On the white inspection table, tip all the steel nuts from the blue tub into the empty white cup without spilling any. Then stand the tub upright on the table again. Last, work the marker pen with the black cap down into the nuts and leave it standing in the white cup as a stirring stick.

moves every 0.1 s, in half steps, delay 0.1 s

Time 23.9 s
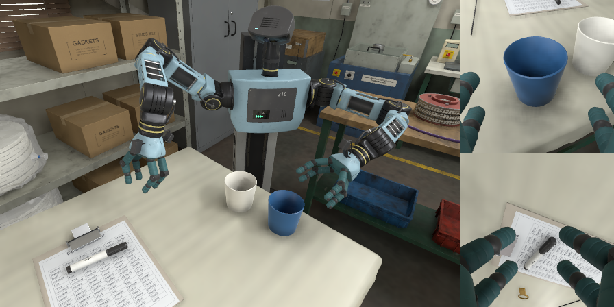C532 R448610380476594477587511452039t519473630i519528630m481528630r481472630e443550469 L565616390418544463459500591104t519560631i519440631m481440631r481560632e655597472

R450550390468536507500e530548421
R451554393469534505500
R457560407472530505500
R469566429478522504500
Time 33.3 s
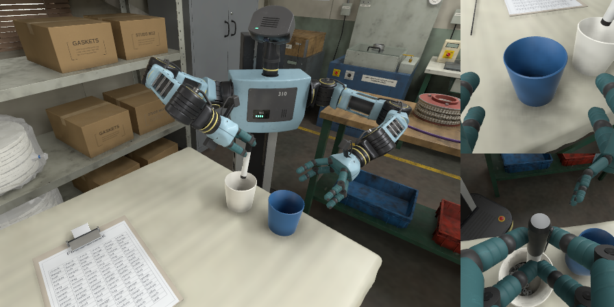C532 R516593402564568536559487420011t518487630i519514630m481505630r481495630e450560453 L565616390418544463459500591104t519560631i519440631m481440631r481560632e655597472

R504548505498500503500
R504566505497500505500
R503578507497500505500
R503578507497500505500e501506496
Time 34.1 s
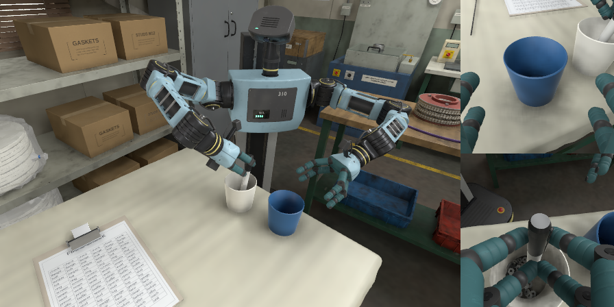C532 R517611403562571535559487421011t518487630i519514630m481505630r481495630e449562452 L565616390418544463459500591104t519560631i519440631m481440631r481560632e655597472

hold
R500500503
hold
hold
R500500503499500502500
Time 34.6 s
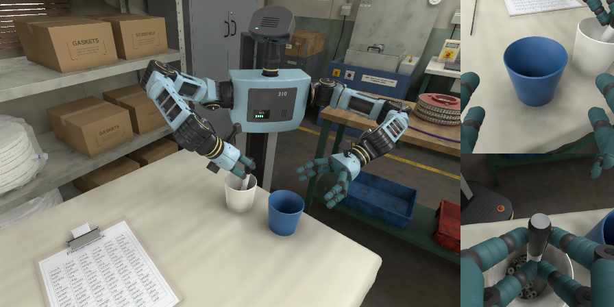C532 R517612403561571534559487421011t518487630i519514630m481505630r481495630e449563452 L565616390418544463459500591104t519560631i519440631m481440631r481560632e655597472

R502504504
R501508506
R499510504
R496512502
R496512499
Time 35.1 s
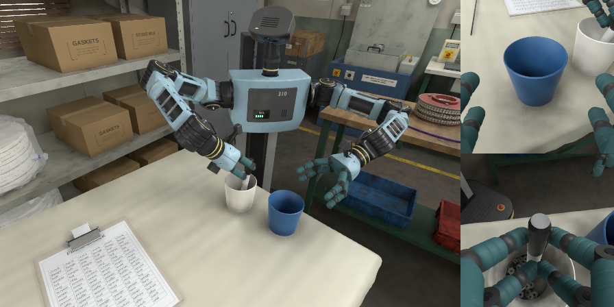C532 R517613403561572534559487421011t518487630i519514630m481505630r481495630e449563452 L565616390418544463459500591104t519560631i519440631m481440631r481560632e655597472

R498512499
R503510500
R504510501
R504512505
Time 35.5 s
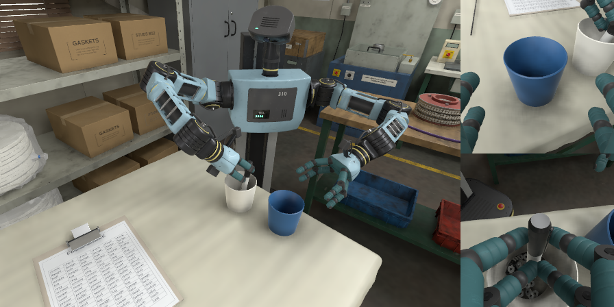C532 R517616403561572534559487421011t518487630i519514630m481505630r481495630e449563452 L565616390418544463459500591104t519560631i519440631m481440631r481560632e655597472

R501512506
R498512506
R499500502
hold
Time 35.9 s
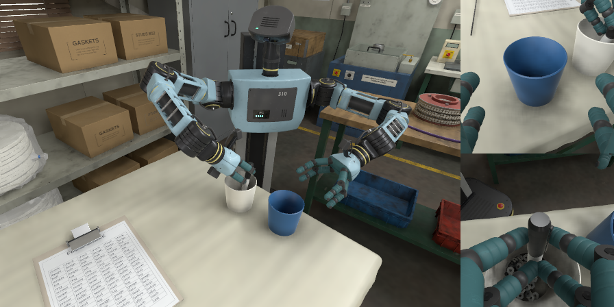C532 R517617403561572534559487421011t518487630i519514630m481505630r481495630e449564452 L565616390418544463459500591104t519560631i519440631m481440631r481560632e655597472

hold
R502498501
hold
hold
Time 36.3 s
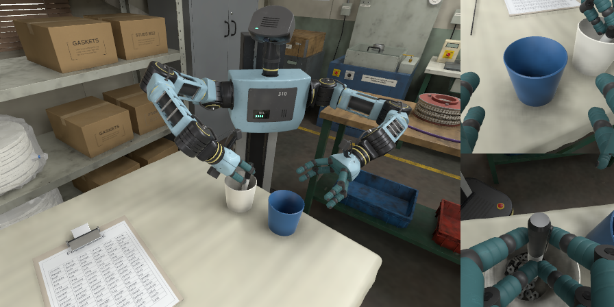C532 R517617403561572534559487421011t518487630i519514630m481505630r481495630e449563452 L565616390418544463459500591104t519560631i519440631m481440631r481560632e655597472

hold
R507500507499500502500
R512500511
R508500513498500503500
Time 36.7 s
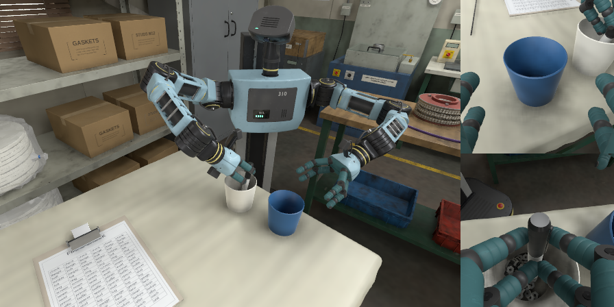C532 R518617403561572534559487421011t518487630i519514630m481505630r481495630e449563452 L565616390418544463459500591104t519560631i519440631m481440631r481560632e655597472

R502500511
hold
hold
hold
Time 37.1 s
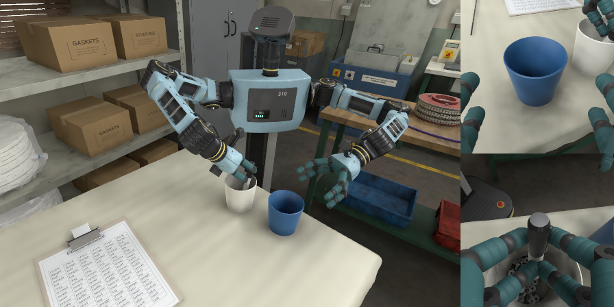C532 R518617404560573533560487421011t518487630i519514630m481505630r481495630e449562452 L565616390418544463459500591104t519560631i519440631m481440631r481560632e655597472

hold
hold
hold
hold
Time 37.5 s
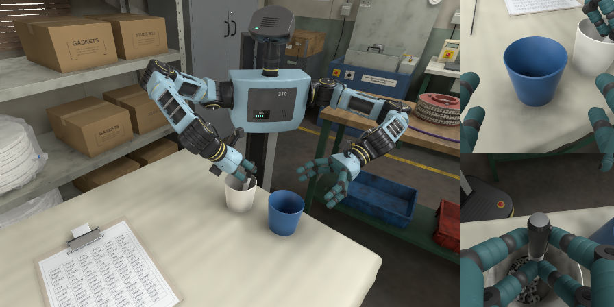C532 R518617404560573533560487421011t518487630i519514630m481505630r481495630e449562452 L565616390418544463459500591104t519560631i519440631m481440631r481560632e655597472

Rt500511496i500482492m500482490r500518490
Rt501500500i500501500m500499500r500500499
Rt500498500i500502500m500502500r500498500
Rt500496500i500504500m500504500r500496500
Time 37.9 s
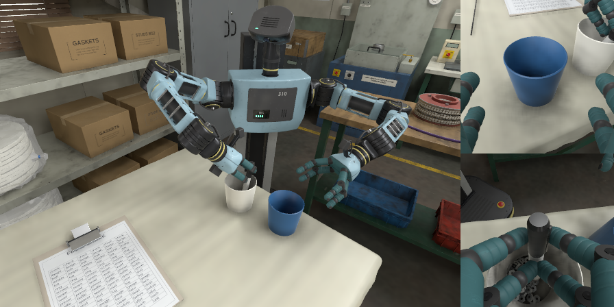C532 R518617404560573533560487421013t518486630i519515630m481505631r481494630e449562452 L565616390418544463459500591104t519560631i519440631m481440631r481560632e655597472

Rt500492500i500507500m500513500r500488500
Rt500491500i500508500m500513500r500488500
Rt500496500i500504500r500489500
Rt500500501i500499501m500506500
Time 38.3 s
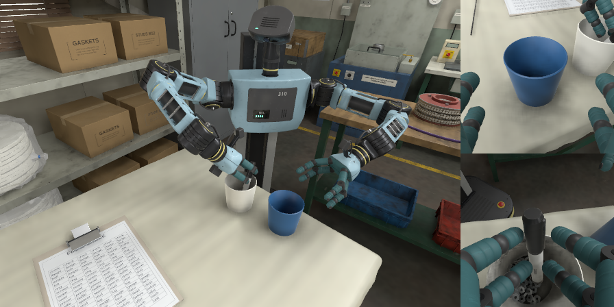C532 R518617404560573533560487421027t518479630i519522630m481515631r481485631e449562452 L565616390418544463459500591104t519560631i519440631m481440631r481560632e655597472

R494492501t500497501i500503501m500508500r500492500
R488480496
R479462492
R470444487
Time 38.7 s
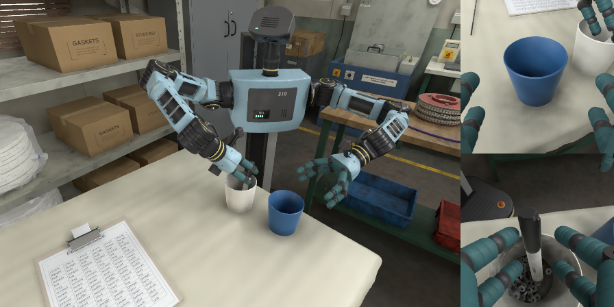C532 R518616404560573533560487421033t518475631i519524631m481524631r481476631e449562453 L565616390418544463459500591104t519560631i519440631m481440631r481560632e655597472

R464422482
R459400479
R459388479t500489500i500511500m500511500r500489500e518482498
R464386482
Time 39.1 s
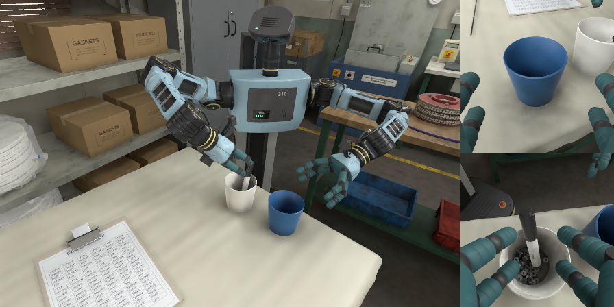C532 R512605401560573533559487421036t518474631i519526631m481526631r481474631e449560454 L565616390418544463459500591104t519560631i519440631m481440631r481560632e655597472

R469402486
R478424490r500495500
R486450495
hold
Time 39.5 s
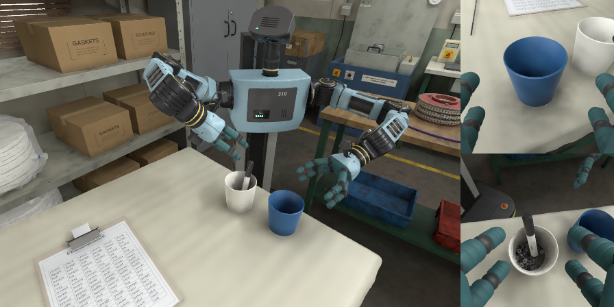C532 R506588398560573533560487421056t518464631i519536631m481536631r481464631e453557454 L565616390418544463459500591104t519560631i519440631m481440631r481560632e655597472

hold
hold
hold
hold
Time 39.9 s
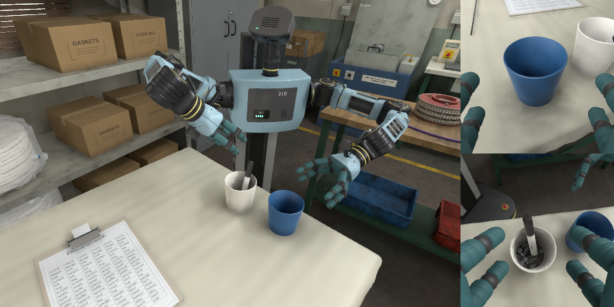C532 R506585398560573533560487421057t518463631i519536631m481537631r481463631e454556453 L565616390418544463459500591104t519560631i519440631m481440631r481560632e655597472

hold
hold
hold
hold
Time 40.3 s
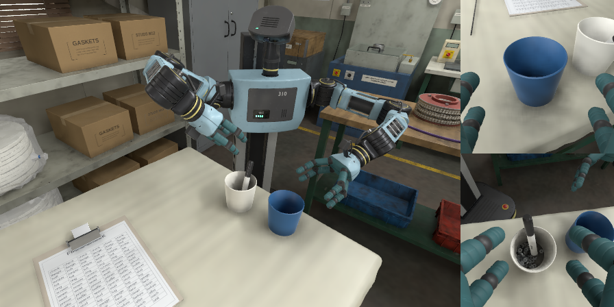C532 R506585398560573533560487421057t518463631i519536631m481537631r481463631e454556453 L565616390418544463459500591104t519560631i519440631m481440631r481560632e655597472

hold
hold
hold
hold
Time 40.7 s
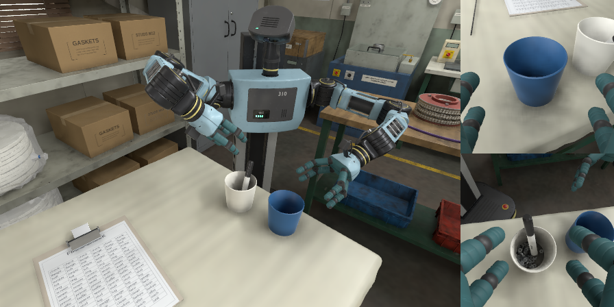C532 R506585398560573533560487421057t518463631i519536631m481537631r481463631e454556453 L565616390418544463459500591104t519560631i519440631m481440631r481560632e655597472

hold
hold
hold
hold
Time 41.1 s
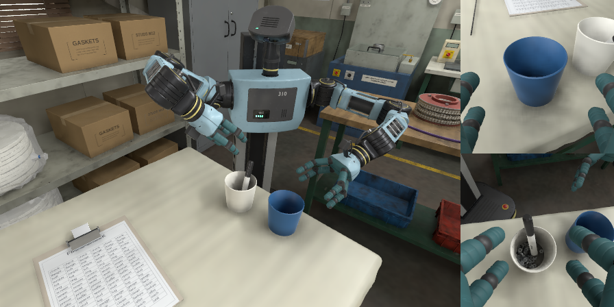C532 R506585398560573533560487421057t518463631i519536631m481537631r481463631e454556453 L565616390418544463459500591104t519560631i519440631m481440631r481560632e655597472

hold
hold
hold
hold
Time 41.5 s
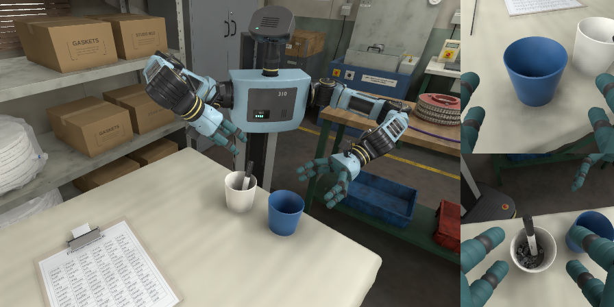C532 R506585398560573533560487421057t518463631i519536631m481537631r481463631e454556453 L565616390418544463459500591104t519560631i519440631m481440631r481560632e655597472

done
